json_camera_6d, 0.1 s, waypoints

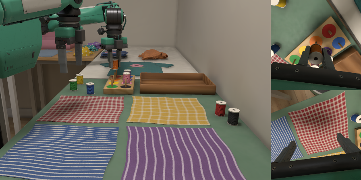R -205 -80 817, -1 96 30, 17 -29 94, 110. L -93 -114 1137, -1 96 29, 81 -16 56, 31. Base. Camera 321, 1 -96 -29
{"right": {"position": [-0.205, -0.080, 0.817], "rotation": [-0.986, -0.058, 0.158, 0.168, -0.290, 0.942], "gripper": 0.110}, "left": {"position": [-0.093, -0.114, 1.137], "rotation": [-0.587, -0.240, 0.773, 0.809, -0.163, 0.564], "gripper": 0.031}, "base": [0.000, 0.000, 0.000]}

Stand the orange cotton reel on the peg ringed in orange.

{"right": {"position": [-0.206, -0.080, 0.817], "rotation": [-0.986, -0.057, 0.158, 0.167, -0.290, 0.942], "gripper": 0.110}, "left": {"position": [-0.093, -0.108, 1.139], "rotation": [-0.589, -0.235, 0.773, 0.808, -0.168, 0.565], "gripper": 0.025}, "base": [0.000, 0.000, 0.000]}
